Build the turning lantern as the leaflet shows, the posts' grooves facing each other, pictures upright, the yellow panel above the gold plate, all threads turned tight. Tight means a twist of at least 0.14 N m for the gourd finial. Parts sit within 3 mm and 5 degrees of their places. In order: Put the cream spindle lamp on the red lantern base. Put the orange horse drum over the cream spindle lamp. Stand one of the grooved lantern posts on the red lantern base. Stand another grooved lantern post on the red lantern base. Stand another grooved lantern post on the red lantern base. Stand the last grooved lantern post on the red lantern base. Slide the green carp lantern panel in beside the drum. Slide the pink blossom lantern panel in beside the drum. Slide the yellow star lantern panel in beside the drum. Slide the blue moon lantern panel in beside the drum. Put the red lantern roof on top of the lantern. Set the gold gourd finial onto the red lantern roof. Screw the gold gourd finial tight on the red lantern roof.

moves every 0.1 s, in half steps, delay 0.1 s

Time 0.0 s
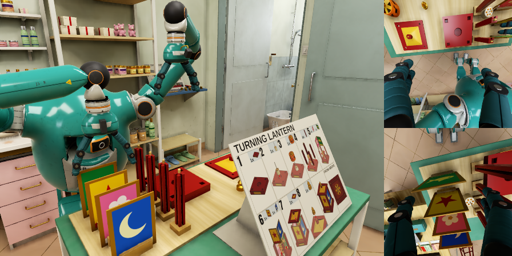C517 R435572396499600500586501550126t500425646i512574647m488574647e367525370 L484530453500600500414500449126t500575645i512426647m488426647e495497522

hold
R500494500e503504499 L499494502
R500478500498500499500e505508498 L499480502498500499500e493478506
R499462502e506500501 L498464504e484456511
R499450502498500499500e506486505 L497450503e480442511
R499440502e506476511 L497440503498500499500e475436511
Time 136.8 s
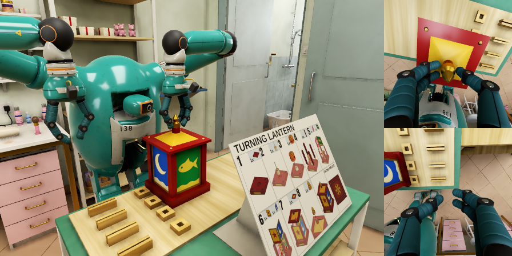C517 R420549390499600500424499435017t500483645i512516647m488516647e346491394 L482553428500600501449500414029t500524645i512478646m488477646e527492488

L500500500500410500500t500496500i500504500m500505500
L500500500500432500500
L502500501500458500500t500496500i500505500
Lt500501500i500505500m500505500
L500500500500496500500t500501500m500505500
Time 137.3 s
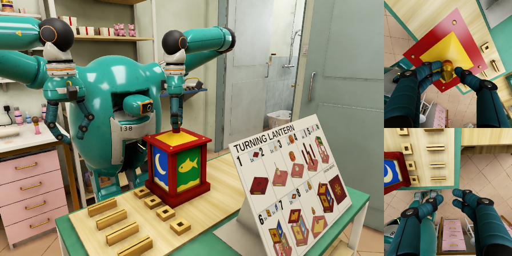C517 R420549390499600500424499435017t500483645i512516647m488516647e346491394 L482553428500600500500500400022t500521645i512482647m488482647e526489489

Lt500495499i500502499m500503499
Lt500484495i500507497m500507497
Lt500476490i500513494m500513494
L500500500500514500500t500477489i500516493m500516493
L500500500500540500500t500478490i500517493m500517493
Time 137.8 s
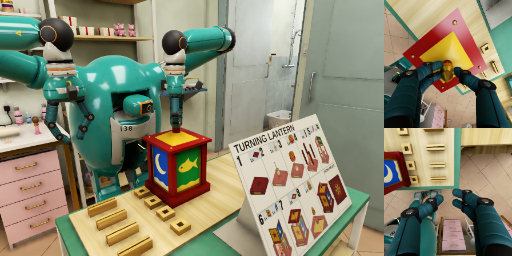C517 R420549390499600500424499435017t500483645i512516647m488516647e346491394 L482553428500600500497500400018t500518645i512483646m488483646e526489489

L500500500500568500500t500479491
L500500500500588500500t500481492i500516494m500515495e505512498
L500500500499600502500t500486495i500513496m500511497
L500500500499604502500
L500500500498604499500i500512496
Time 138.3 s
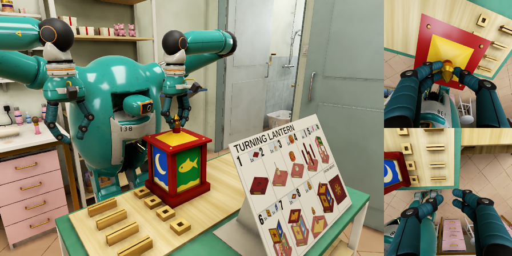C517 R420549390499600500424499435017t500483645i512516647m488516647e346491394 L482553428499600501425500433018t500518645i512483646m488484646e528494488

L500500500498604499500m500510496
L499500502500606500500e503516497
L500500500500606500500t500486494i500511496
L500500500499606502500t500486495m500509497
L499502502499604502500t500485494
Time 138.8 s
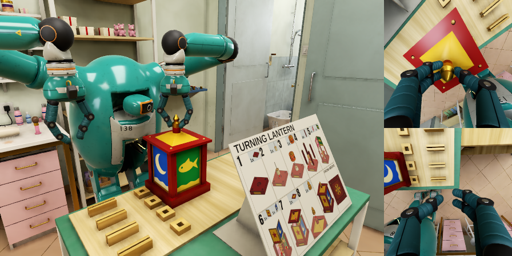C517 R420549390499600500424499435017t500483645i512516647m488516647e346491394 L482553428500600501403499525018t500519645i512483646m488484646e529499487

L502500501498594499500t500487495m500508497
L500500500500572500500t500485494i500513496m500508497e501506498
L500500500500552500500t500484493i500515495m500508497
L500500500500544500500t500482492i500516494m500509496
L500500500500536500500
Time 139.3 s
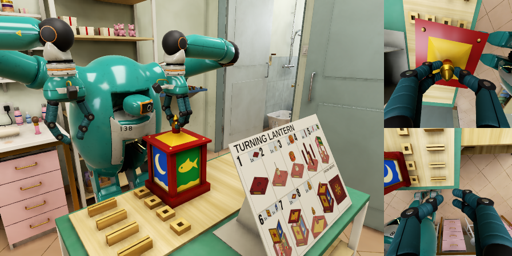C517 R420549390499600500424499435017t500483645i512516647m488516647e346491394 L482553428500600501437499577016t500517645i512482646m488486645e530502486

L500500500500496500500t500483493
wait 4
Lt500486494i500514495m500508497
Lt500494498i500506498m500503499
Lt500501500i500499500m500499500
Lt500502500i500498500m500498500
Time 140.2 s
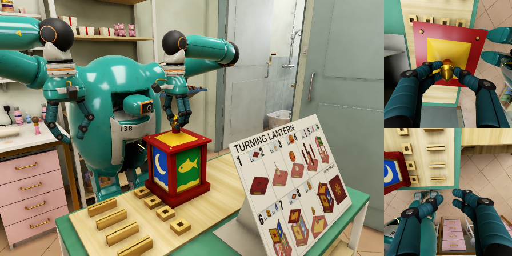C517 R420549390499600500424499435017t500483645i512516647m488516647e346491394 L482553428500600501435499576017t500518645i512482646m488486646e530502486

Lt500503500i500497500m500497500
Lt500503500i500496500m500496500
Lt500505500i500495500m500493500
Li500497500m500494501
Lm500495501
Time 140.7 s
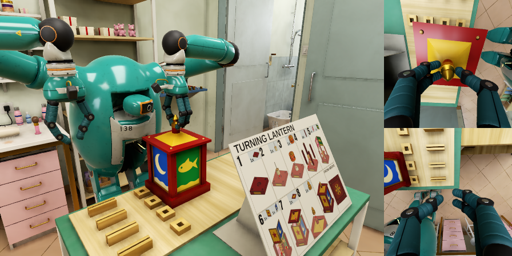C517 R420549390499600500424499435017t500483645i512516647m488516647e346491394 L482553428500600501435499576028t500523645i512477647m488480646e530502486

hold
hold
L500494500
L500484500
L504462506
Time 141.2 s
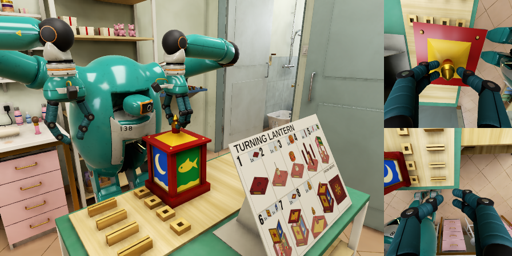C517 R420549390499600500424499435017t500483645i512516647m488516647e346491394 L482552428500600501435499576032t500525645i512476647m488477647e530501486

L511440516
L523430537
L537434560
L547450576
L553470583e540486586
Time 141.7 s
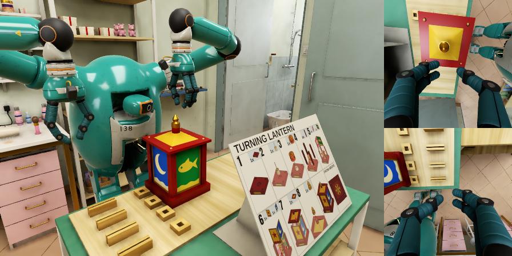C517 R420549390499600500424499435017t500483645i512516647m488516647e346491394 L490535440500600500435500576032t500525645i512476647m488476647e535494498

L555486584
L550494579
L540502566
L532504551
L521508531
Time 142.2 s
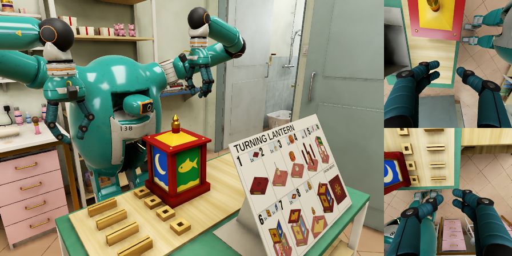C517 R420549390499600500424499435017t500483645i512516647m488516647e346491394 L502534459500600500435500576032t500525645i512476647m488476647e543495520

L509512515
L502508505
hold
hold
hold
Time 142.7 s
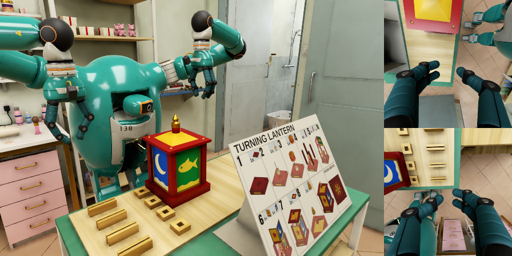C517 R420549390499600500424499435017t500483645i512516647m488516647e346491394 L504536461500600501435499576032t500525645i512476647m488476647e544496522

hold
hold
hold
hold
hold
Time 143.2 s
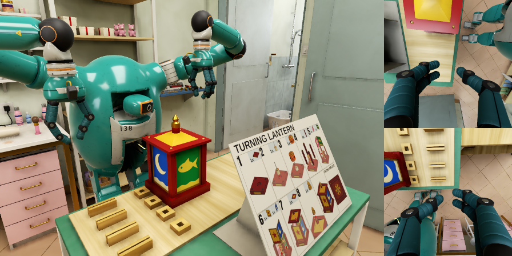C517 R420549390499600500424499435017t500483645i512516647m488516647e346491394 L504536461500600501435499576032t500525645i512476647m488476647e544496522

done
